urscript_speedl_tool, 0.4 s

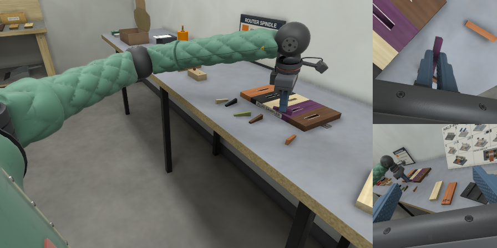R 399 130 -3, 38 7 92, 88 29 -39, 110. L 299 350 696, 11 99 8, -48 12 -87, 8. Base. Camera 1245, -1 51 86, 100 1 0

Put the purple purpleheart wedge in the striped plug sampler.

speedl(in_tool([0.000, 0.000, 0.000, 0.00, 0.00, 0.00]), a=5) # right
rq_move(0) # right
speedl(in_tool([0.022, -0.107, 0.003, -0.18, 0.00, 1.83]), a=5) # left
rq_move(255) # left
set_base([0.000, 0.000, 0.000])
